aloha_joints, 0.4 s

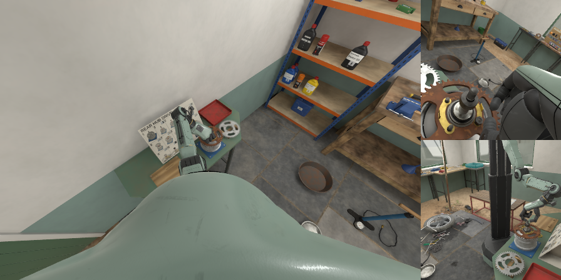R joints -13 32 59 -38 -112 128, 628 -11 169, 8 -14 -99, -49 -87 8, 5, tips 22 39 129, 24 74 131, 8 52 89, -13 48 79. Torso joints 826. Base. Head -3 58. Camera 99 -4 992, 53 -3 -85, -5 -100 0
[-0.235, 0.557, 1.026, -0.656, -1.961, 2.229, 0.04, 0.022, 0.039, 0.129, 0.024, 0.074, 0.131, 0.008, 0.052, 0.089, -0.013, 0.048, 0.079, 0.826, 0.000, 0.000, 0.000, -0.055, 1.013]

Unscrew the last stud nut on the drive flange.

[-0.229, 0.588, 0.943, -0.624, -1.937, 2.295, 0.04, 0.022, 0.039, 0.129, 0.023, 0.074, 0.131, 0.008, 0.053, 0.089, -0.013, 0.048, 0.079, 0.826, 0.000, 0.000, 0.000, -0.054, 1.013]
